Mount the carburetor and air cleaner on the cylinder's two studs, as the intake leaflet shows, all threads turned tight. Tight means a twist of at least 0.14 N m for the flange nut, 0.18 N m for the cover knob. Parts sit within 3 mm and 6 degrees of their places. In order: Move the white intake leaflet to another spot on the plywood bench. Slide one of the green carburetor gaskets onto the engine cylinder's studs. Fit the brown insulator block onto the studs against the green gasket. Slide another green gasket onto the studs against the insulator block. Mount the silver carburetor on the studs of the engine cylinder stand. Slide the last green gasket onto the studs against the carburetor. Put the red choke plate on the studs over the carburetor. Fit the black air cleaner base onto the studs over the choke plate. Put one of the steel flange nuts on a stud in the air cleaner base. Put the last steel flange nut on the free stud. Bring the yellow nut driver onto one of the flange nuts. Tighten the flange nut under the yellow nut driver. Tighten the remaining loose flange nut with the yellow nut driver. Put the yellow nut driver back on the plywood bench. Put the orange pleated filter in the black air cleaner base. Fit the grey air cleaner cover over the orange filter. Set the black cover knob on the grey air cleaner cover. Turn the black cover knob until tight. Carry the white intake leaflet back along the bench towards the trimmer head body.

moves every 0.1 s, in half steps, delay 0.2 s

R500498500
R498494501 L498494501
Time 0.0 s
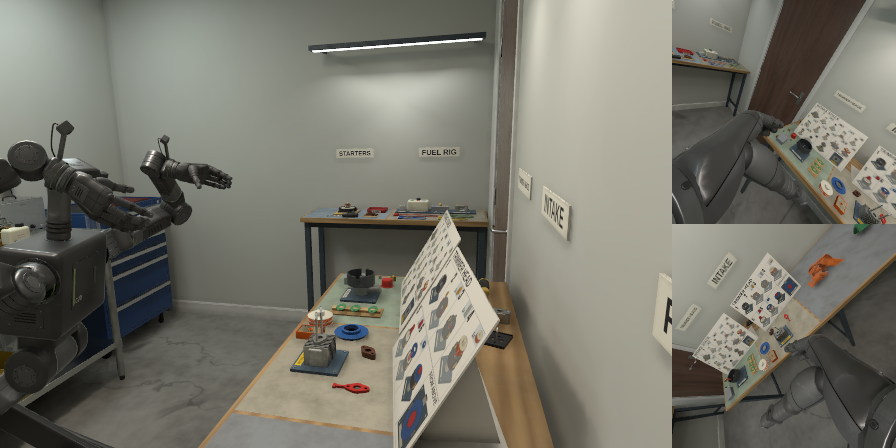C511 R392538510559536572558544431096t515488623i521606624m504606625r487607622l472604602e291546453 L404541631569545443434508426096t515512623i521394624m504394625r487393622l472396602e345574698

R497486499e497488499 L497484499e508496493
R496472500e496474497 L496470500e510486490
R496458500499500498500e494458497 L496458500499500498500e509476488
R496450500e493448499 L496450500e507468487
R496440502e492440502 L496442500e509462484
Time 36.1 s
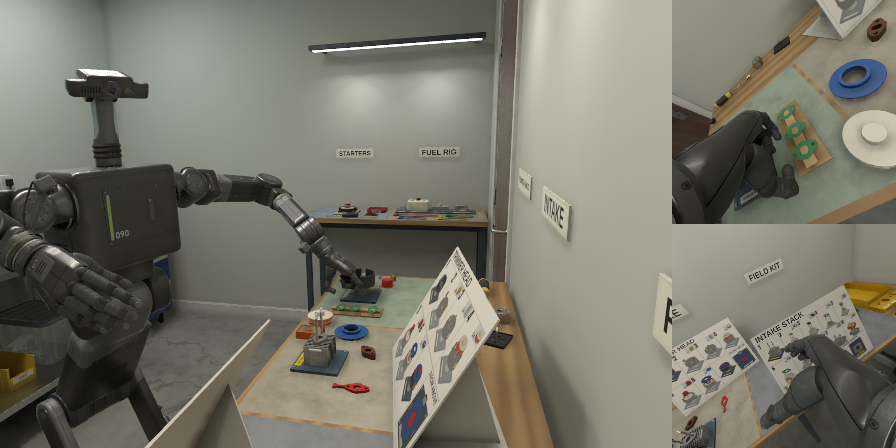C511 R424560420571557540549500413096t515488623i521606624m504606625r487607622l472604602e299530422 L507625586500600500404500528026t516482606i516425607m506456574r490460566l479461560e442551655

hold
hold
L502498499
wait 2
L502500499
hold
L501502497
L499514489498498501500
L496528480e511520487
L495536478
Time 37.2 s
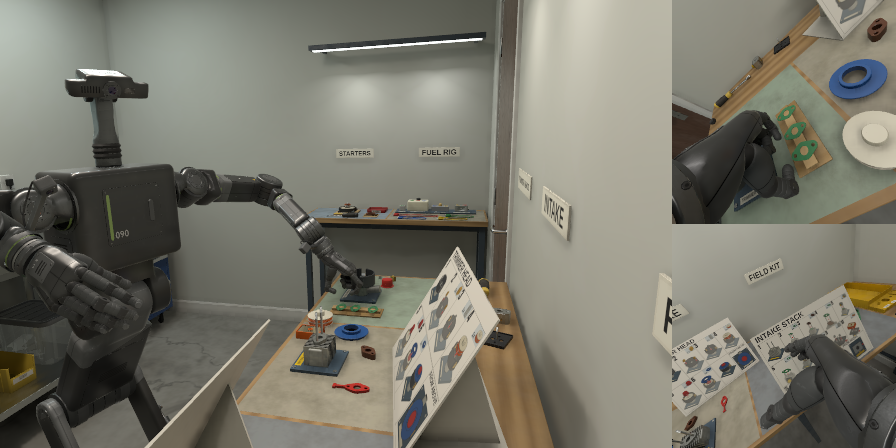C511 R424560420571557540549500413096t515488623i521606624m504606625r487607622l472604602e299530422 L507626585500600500404500528026t516482606i516425607m506456574r490460566l479461560e443552655

L497532481
L498526488500498500500
L499518494
L499510498
hold
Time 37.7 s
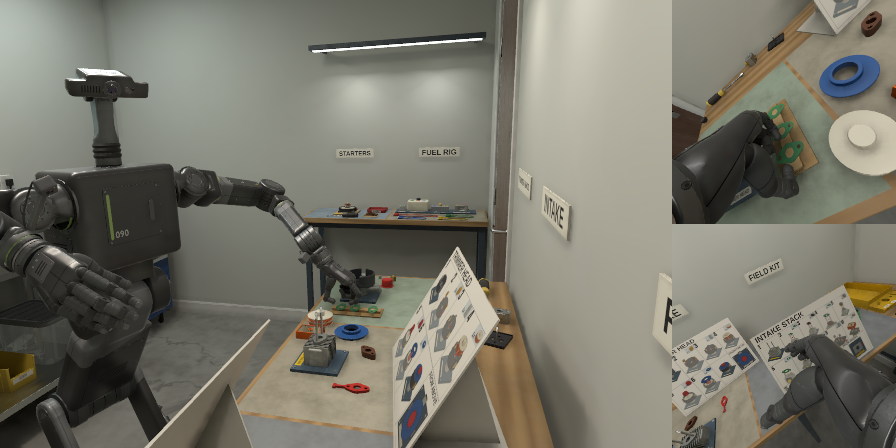C511 R424560420571557540549500413096t515488623i521606624m504606625r487607622l472604602e299530422 L506633581500600499404500526026t516482606i516425607m506456574r490460566l479461560e445557652

Li500499501
hold
hold
hold
hold
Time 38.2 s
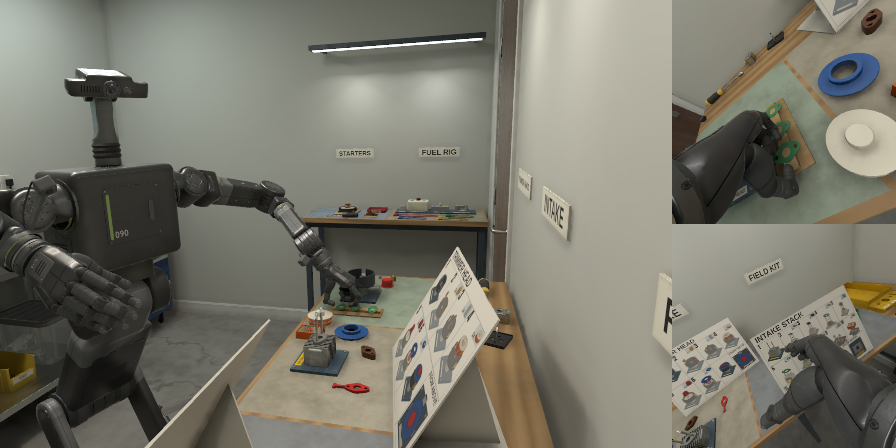C511 R424560420571557540549500413096t515488623i521606624m504606625r487607622l472604602e299530422 L506633581500600499404500526025t516482606i517426607m506456574r490460566l479461560e445557652

Li499499502
Lt500497500i500504501
Lt501491500i501509501
Lt501489500i501512500
Li501507500
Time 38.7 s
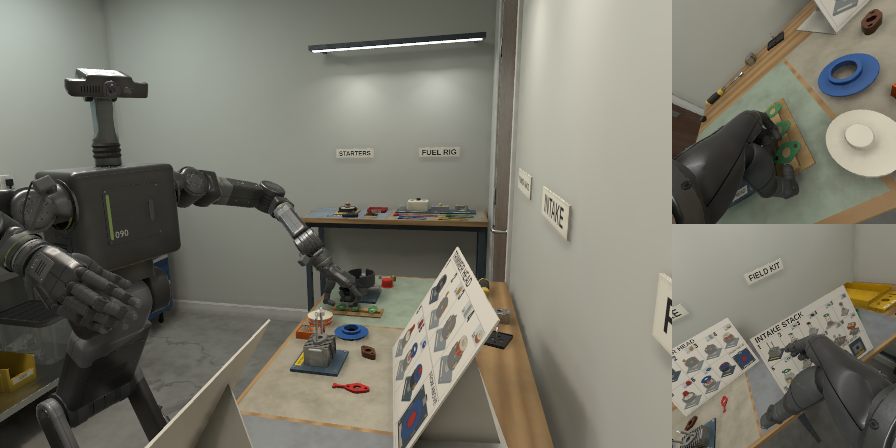C511 R424560420571557540549500413096t515488623i521606624m504606625r487607622l472604602e299530422 L506633581500600499404501526023t516480606i517428607m506456574r490460566l479461560e445557652

Lt501497500i500501500
L500502500t500504499i501502499m500500499r500500499l500500499
Lt500503498i501503498m500500497r500500497l500500497
Lt500500499i501506499
Lm500500497r500500497
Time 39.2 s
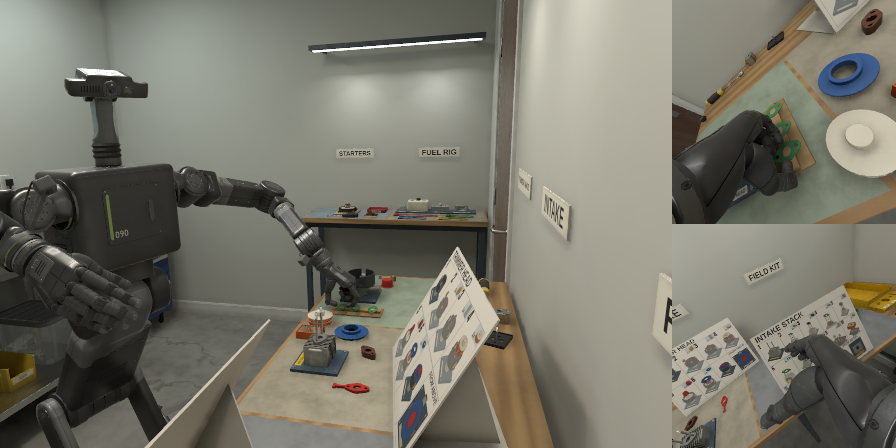C511 R424560420571557540549500413096t515488623i521606624m504606625r487607622l472604602e299530422 L506633581500600499404500526016t517476606i518434607m506456574r490460566l479461559e445557652

Lm500500497r500500497l501499498
Lm500500497l501499498
Lm500500497r500500497l501499498
L500494500m500500497r500499498l500499498
L500484500
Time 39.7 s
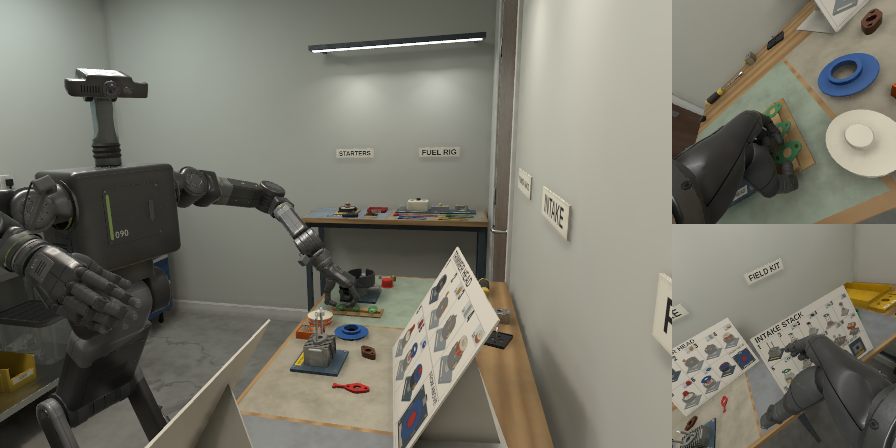C511 R424560420571557540549500413096t515488623i521606624m504606625r487607622l472604602e299530422 L506633581500600499404500526016t517476607i518435608m506456569r490460561l479460555e445557652

L500468491
L498452480
L495444453
L489442426
L486446403
